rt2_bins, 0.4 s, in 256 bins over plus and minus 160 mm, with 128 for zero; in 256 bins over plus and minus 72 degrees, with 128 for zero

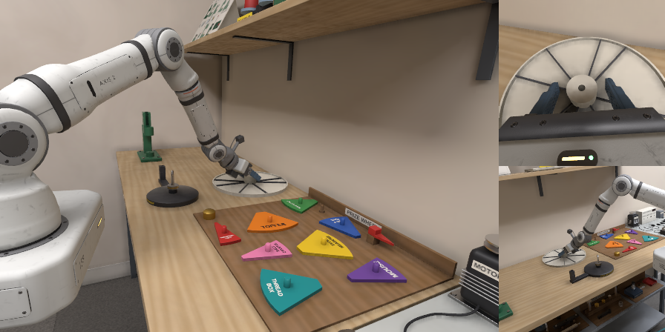R 632 526 36, 70 41 -58, 50 -86 0, 74. Camera 315 -546 374, 27 93 -26, 96 -27 3

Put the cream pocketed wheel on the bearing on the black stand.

0 128 128 126 128 128 128 177
